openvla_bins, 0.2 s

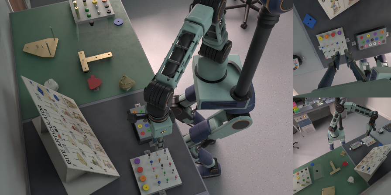R 38 158 1122, 1 59 81, -30 -77 56, 20. Base. Camera 1138, -1 -59 -80

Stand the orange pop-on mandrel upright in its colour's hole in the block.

131 152 144 128 128 127 25 128 128 128
